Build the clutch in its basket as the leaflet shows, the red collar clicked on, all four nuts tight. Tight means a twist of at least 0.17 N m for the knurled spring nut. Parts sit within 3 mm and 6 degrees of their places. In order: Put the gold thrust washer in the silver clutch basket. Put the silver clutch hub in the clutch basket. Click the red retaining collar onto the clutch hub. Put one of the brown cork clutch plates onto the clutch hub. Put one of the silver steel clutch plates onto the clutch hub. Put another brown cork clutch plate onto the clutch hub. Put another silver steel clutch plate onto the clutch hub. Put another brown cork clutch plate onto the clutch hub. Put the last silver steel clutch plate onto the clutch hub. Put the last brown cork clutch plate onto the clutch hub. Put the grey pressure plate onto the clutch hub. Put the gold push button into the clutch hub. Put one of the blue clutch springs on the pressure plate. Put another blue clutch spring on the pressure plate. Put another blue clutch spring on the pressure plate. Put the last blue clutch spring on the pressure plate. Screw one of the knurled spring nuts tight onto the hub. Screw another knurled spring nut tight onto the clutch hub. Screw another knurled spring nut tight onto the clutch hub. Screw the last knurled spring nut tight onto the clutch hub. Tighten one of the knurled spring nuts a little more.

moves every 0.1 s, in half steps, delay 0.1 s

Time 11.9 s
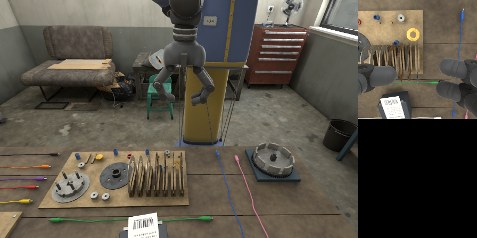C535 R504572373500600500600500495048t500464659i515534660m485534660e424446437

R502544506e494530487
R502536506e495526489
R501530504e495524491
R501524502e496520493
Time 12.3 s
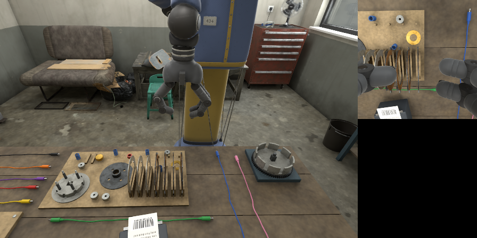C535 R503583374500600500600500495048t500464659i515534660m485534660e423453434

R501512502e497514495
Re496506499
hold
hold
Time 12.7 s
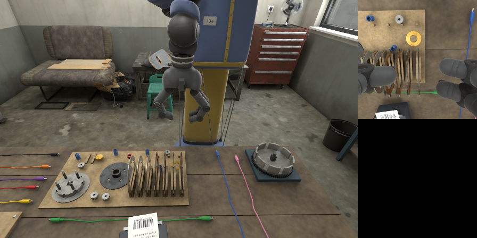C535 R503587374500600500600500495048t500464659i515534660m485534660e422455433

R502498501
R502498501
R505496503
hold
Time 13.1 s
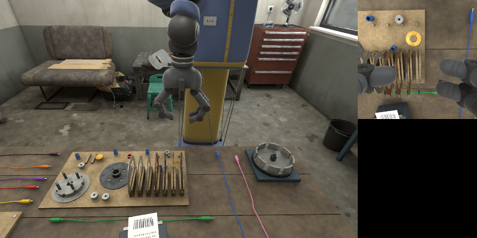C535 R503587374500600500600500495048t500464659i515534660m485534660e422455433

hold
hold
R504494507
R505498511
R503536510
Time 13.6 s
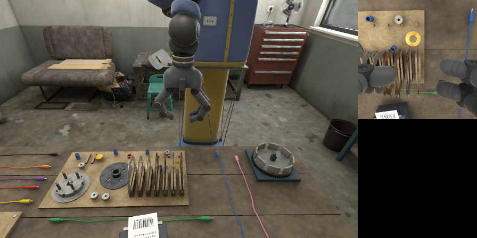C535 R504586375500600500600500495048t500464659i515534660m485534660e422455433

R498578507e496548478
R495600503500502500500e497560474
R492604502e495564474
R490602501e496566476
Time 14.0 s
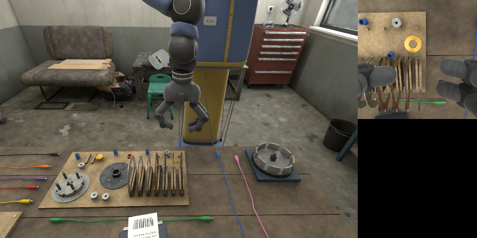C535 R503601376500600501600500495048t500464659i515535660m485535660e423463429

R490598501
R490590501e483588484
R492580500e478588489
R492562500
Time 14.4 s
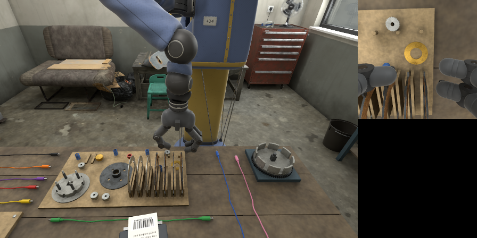C535 R501623376500600501600500495048t500464659i515535660m485535660e422479424

R498538499
R502516501
hold
hold
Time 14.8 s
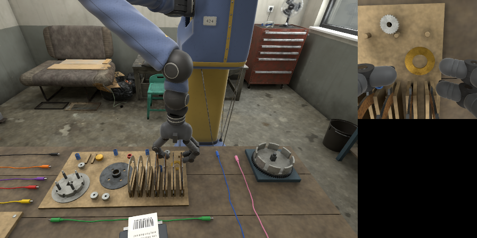C535 R499634375500600500600500495048t500464659i515535660m485535660e421488422

hold
R501498502
hold
R502506501
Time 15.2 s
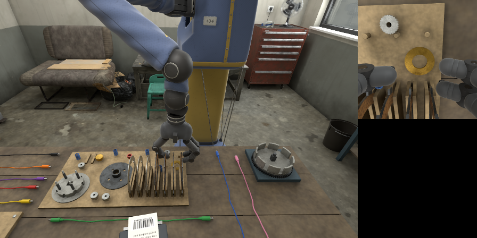C535 R499634375500600500600500495048t500464659i515535660m485535660e421488422

R502520501
R502530501500498500500e489546499
R503530503e484550502
R501524502e492538500
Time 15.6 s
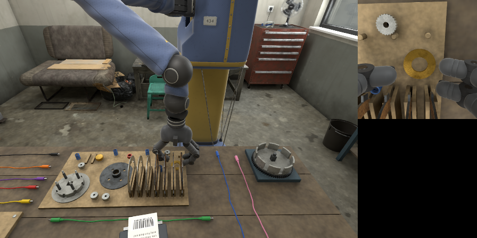C535 R500638375500600500600500495048t500464659i515535660m485535660e420493422

R502518501498500501500e496524499
R503512503
R501506504
hold
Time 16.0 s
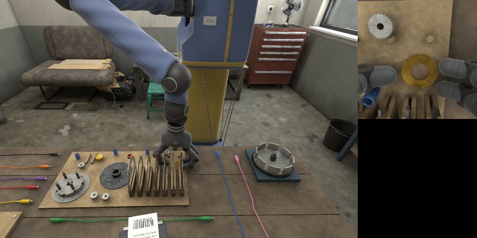C535 R500643375500600500600500496048t500464659i515535660m485535660e420498421

hold
hold
hold
R504498501t500504500i500496500m500496500
R504500501t500505500i500495500m500495500
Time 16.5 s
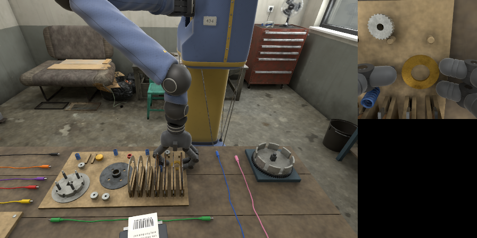C535 R499643375500600500600500496048t500464659i515534660m485534660e420498421

hold
Rt500506500i500496500m500496500
Ri500496500m500496500
Rt500504500i500496500m500496500
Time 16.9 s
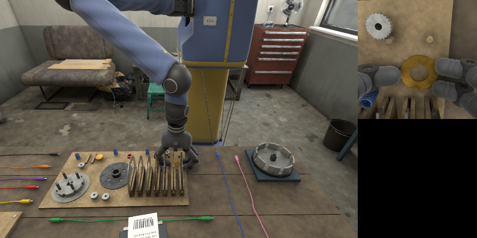C535 R500643375500600500600500496037t500470658i515529659m485529660e420498421

Rt500499500i500500501m500499500
Rt500501498i500499499m500498499
Rt500502498i500498499
R503496503t500503499m500498499
R504486507
R505474511
R509458516
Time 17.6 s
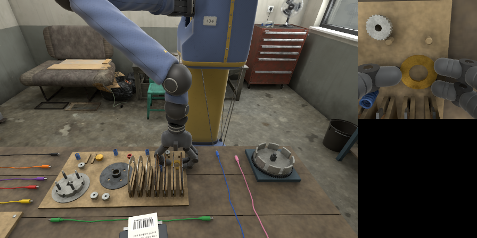C535 R500643376500600500600500496036t500470658i515529660m485529660e420498421

R516444523
R538434525e508462500
R560428521e528458488
R579436516e544466478
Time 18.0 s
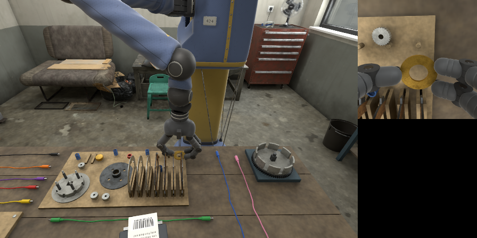C535 R504631380501600499600499496036t500470659i515529660m485529660e419491423

R591446509502498499500e556474470
R598456503e565480466
R602462502500498500500e575486463
R604468501500498500500e579490464
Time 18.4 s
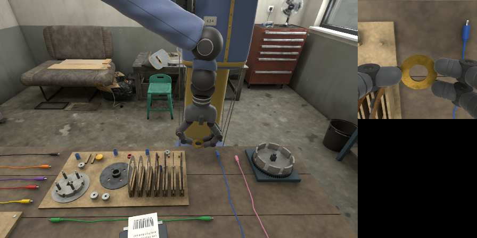C535 R523619382500600500600500496036t500470659i515529660m485529660e432484416

R603470499500498500500e582494466
R603476497500496500500e582498468
R607480496e585502469
R607484496e590502472
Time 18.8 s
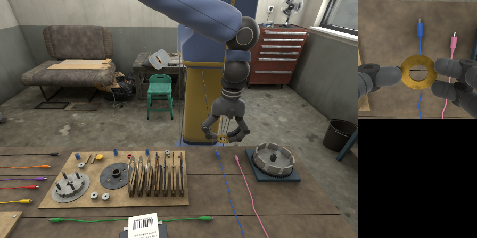C535 R545614382500600500600500499036t500470659i515529660m485529660e451481409

R606488494499498498500e591504476
R608492494e591510478
R606498492500498500500e592514480
R604508493e597518482
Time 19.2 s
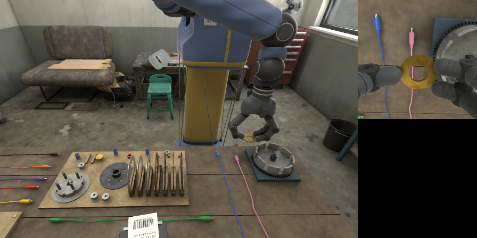C535 R569611380500600500600500500036t500470659i515529660m485529660e472482403

R600518494499498498500e591526486
R579530495e576530490
R559540497498498499500e560534492
R531538498e531536494
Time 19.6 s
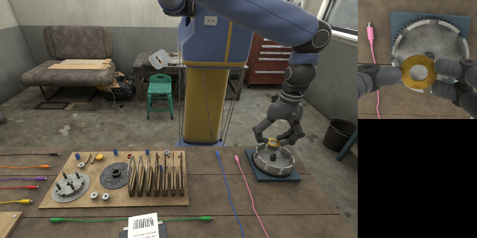C535 R590616379500600501600500501036t500470659i515529660m485529660e493486400

R511532501
R502518501
hold
hold
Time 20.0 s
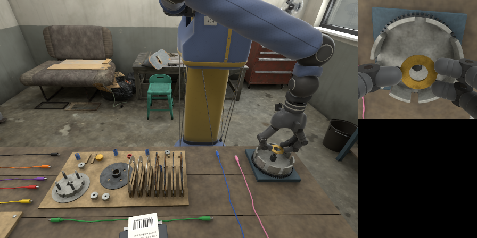C535 R594623378501600500600499502036t500470659i515529660m485529660e497491399

hold
R500506500501500502500
R498516499
R500520500502500501500
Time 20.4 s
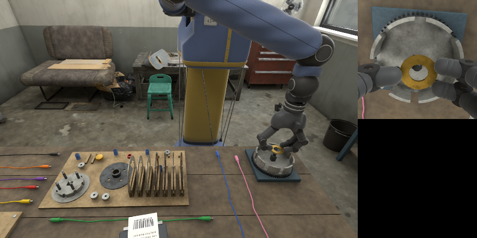C535 R594624378500600500600500502036t500470659i515529660m485529660e497492399

R500518500
R501516502
R501514502
R502514501
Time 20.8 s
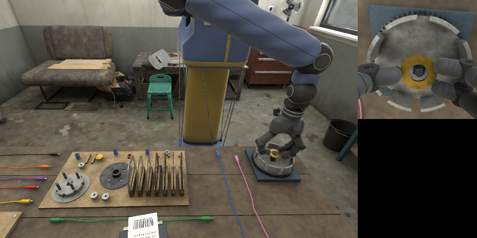C535 R594628378500600501600500502036t500470659i515529660m485529660e498495399

R502514501
hold
hold
hold
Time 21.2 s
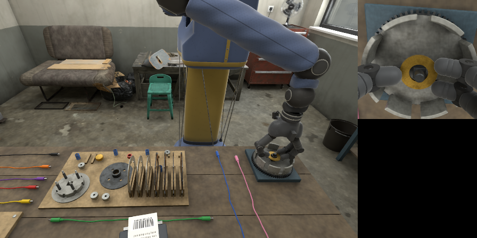C535 R594631378500600501600500502036t500470659i515529660m485529660e498497399

hold
R502500501t500502500
Rt500501500i500499500m500499500
Rt500499500i500501500m500501500
Rt500498500i500503500m500503500
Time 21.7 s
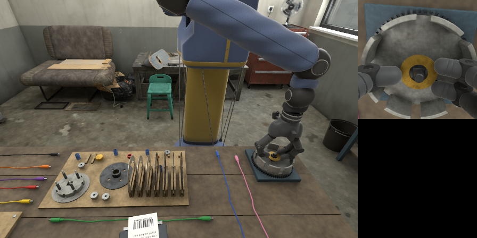C535 R594632378500600501600500502036t500470659i515529660m485529660e499498399

R501498502t500496500i500504500m500504500
R501494502i500503500m500503500
R501476502i500501500
R499460502t500498500
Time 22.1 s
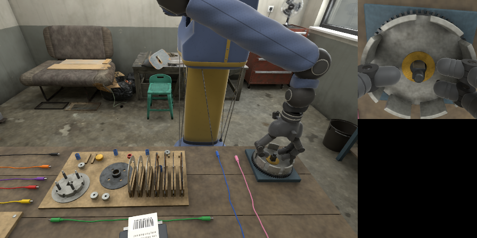C535 R594631378500600501600500502042t500468659i515532660m485532660e499497399

R485452500e485466504
R468452496
R440456493
R412464488
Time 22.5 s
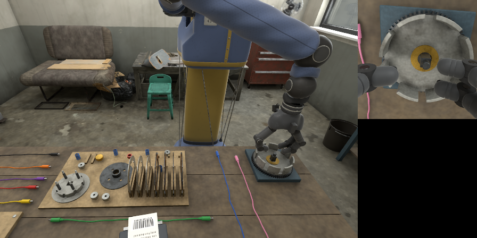C535 R590622377500600501600500502044t500466659i515532660m485532660e494490400

R399470486e412472513
R399474488
R399474488
R397478488
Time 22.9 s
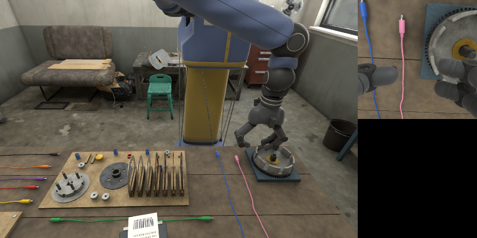C535 R569615374500600501600500502044t500466659i515532660m485532660e474484402

R397480486e417484524
R397480486e420482527
R397480486e421488529
R397482486499498502500e423492531
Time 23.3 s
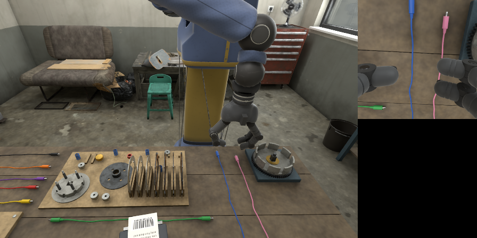C535 R545611370500600501600500502044t500466659i515532660m485532660e454479408

R397482486e424488535
R397486488e429490536
R397486486e431492537
R394486485e432494539
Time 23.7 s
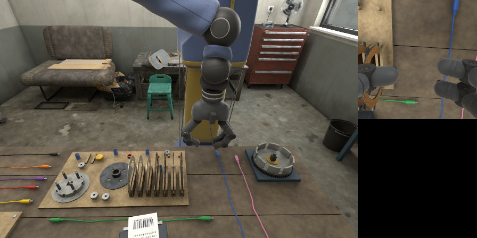C535 R522608367500600500600500503044t500466659i515532660m485532660e436477416

R397488486e436500538
R396488489e438500539
R397488488e441498541
R397490486e444502540
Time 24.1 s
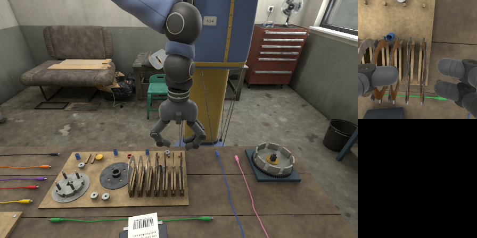C535 R498606363500600500600500503044t500466659i515532660m485532660e420475426

R397492486e452504536
R397492486e455504535
R397494486e454506537
R395496487e459508534
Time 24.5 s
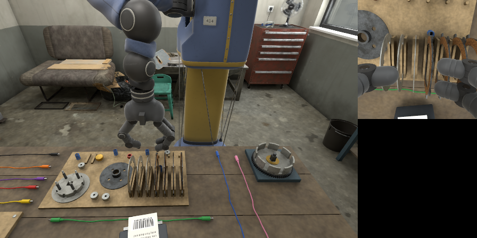C535 R474604359500600500600500503044t500466659i515532660m485532660e408475435

R397498488501498502500e465508530
R396500489
R395500487e460534529
R395504487e462542527
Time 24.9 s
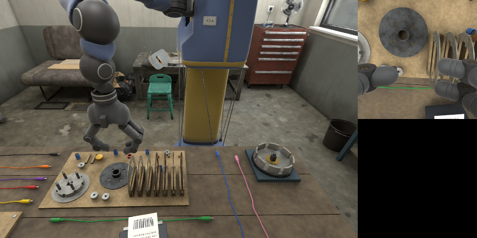C535 R451605356500600501600500504044t500466659i515532660m485532660e399476443

R395510487e473526522
R397514488499500502500
R403520487
R408530487
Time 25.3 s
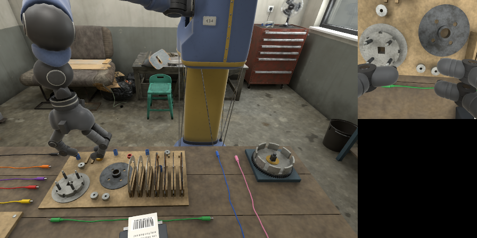C535 R427607352500600501600500504044t500466659i515532660m485532660e392482448

R423542492e488548501
R445548496e491550498
R473544499e497542495
R494532500e502530491
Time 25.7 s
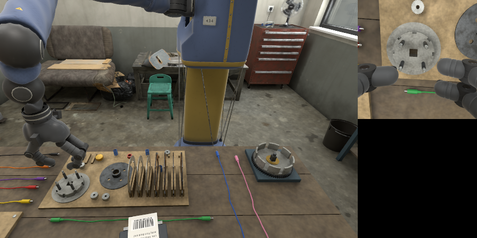C535 R409617349500600501600500504044t500466659i515532660m485532660e389490449

R502514501e504514493
R503502503
hold
hold
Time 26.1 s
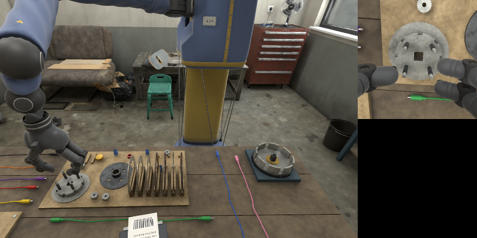C535 R408622349500600500600500504044t500466659i515532660m485532660e389493449

R502506501t500498501i500504502m500504502
R502516501t500494508i500512515m500512515
R504520501t500481517i500515516m500515516
R504518501t500477515i500521513m500521513
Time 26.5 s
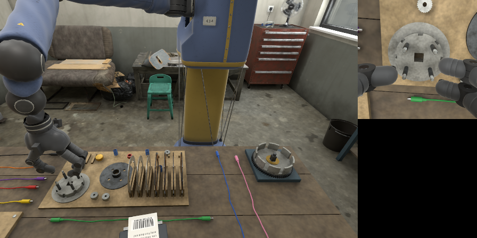C535 R408624349499600500600501504051t500463661i515537665m485537665e389494449

R505518503498498499500t500482509i500515506
R503518503e499530496
R503518503500500500500e499534496
R502520501i500501500e502530493
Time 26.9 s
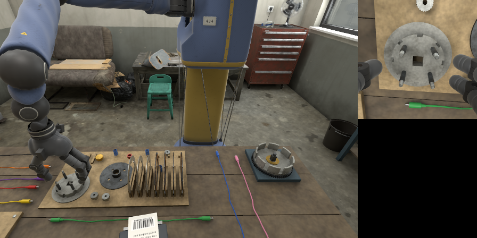C535 R409629349500600500600500505095t500440677i515557678m485557678e389498448

R502520501
R502518501
R501518502
R501516502
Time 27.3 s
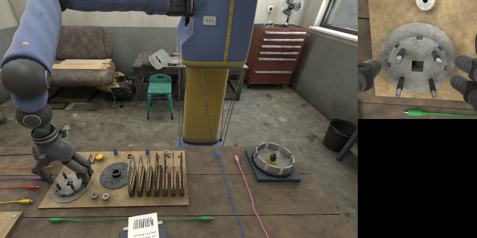C535 R409634349500600500600500504096t500440677i515558678m485558678e389502447

R503508503
hold
hold
hold
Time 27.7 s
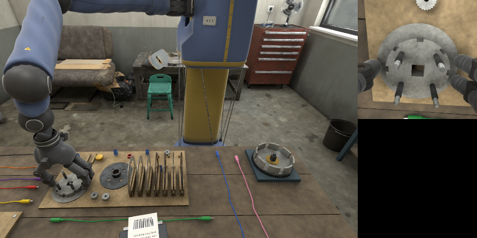C535 R409637349500600500600500504096t500440677i515558678m485558678e389503447

hold
hold
R501496502
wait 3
Rt500505500i500496500m500494500
R505498503
Ri500495500
Rt500503500i500495500m500495500
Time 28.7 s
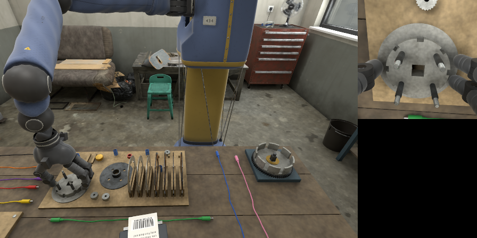C535 R409637349500600500600500504089t500443677i515556678m485554678e389504447

Rt500504500i500495500m500495500
Rt500504500i500495500m500495500
Rt500505500i500495500m500495498
Rt500499500i500495498m500500501
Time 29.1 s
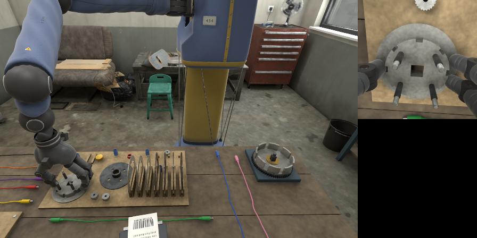C535 R409637349500600500600500504081t500447677i515550678m485550678e389504447

Rt500501500i500499500m500499501
R501496502t500508499i500495499m500494500
Rt500517498i500490500m500487499
R502494501t500522497i500484499m500483498
R502482501
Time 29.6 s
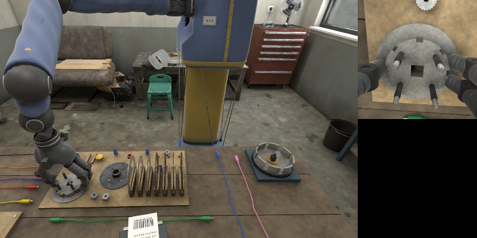C535 R409637349500600500600500504077t500449676i515548678m485548678e389504447

R503468503t500522497i500483498m500482498
R509448504
R518430504
R536418505
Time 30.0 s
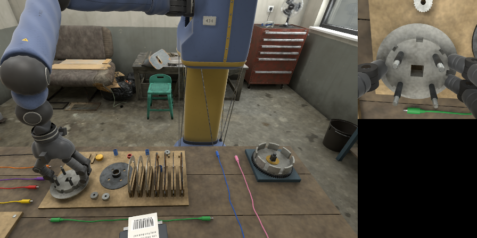C535 R410630349500600500600500504076t500449676i515548678m485548678e388501449

R556416510e506466498
R575420511e511466493
R589428514e515470488
R597440515e522474480
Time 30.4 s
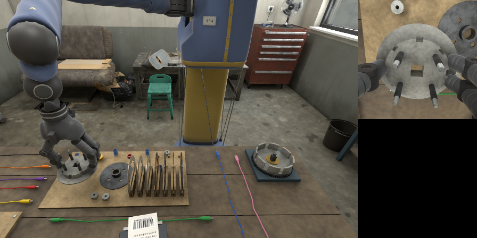C535 R423613351500600499600500504076t500449676i515548678m485548678e388493450

R599450515e523480477
R601454514e526480474
R604460516e535464470
R606466517e539460469
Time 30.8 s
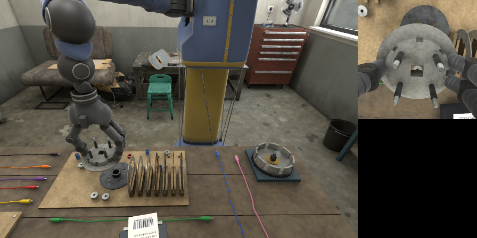C535 R444603355499600499600501504076t500449676i515548678m485548678e392487447

R608466517e539474467
R606472517501502498500e535488468
R606474517e538492465
R606478517e544494461
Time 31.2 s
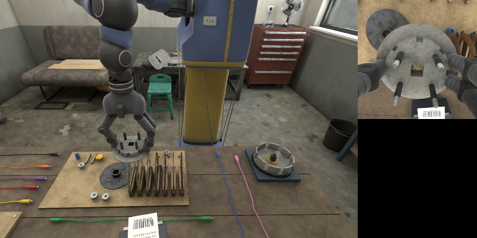C535 R467598358500600500600500503076t500449676i515548678m485548678e401480440

R610480516e554476461
R610482516e562462461
R608482517e560474461
R608486517e559492459
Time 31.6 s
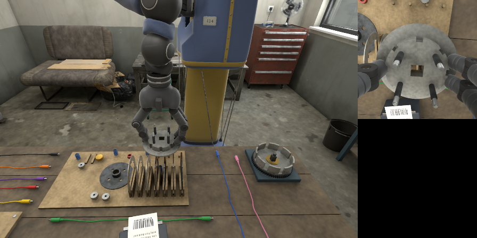C535 R491594362500600500600500503076t500449676i515548678m485548678e413474432

R608490519e559500459
R608490519e562500461
R608492517e566502460
R608494517500502500500e566502462
